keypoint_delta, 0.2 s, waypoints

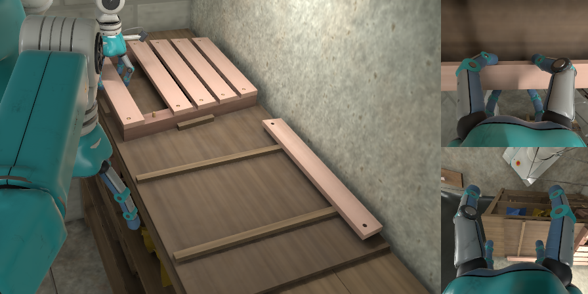R -135 447 444, 0 100 0, 28 0 96, 126, tips 0 -73 123, 72 0 123, 0 72 123, -72 0 123. L -222 646 1105, -1 100 -3, 94 0 -35, 76, tips 0 44 123, 43 0 123, 0 -45 123, -45 0 123. Base. Camera 1508, 6 60 79, 100 -9 0

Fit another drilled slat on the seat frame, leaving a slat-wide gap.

R500500500 L501485499508499497492499503t500506500i507500500m500494500r494500500 B500500500
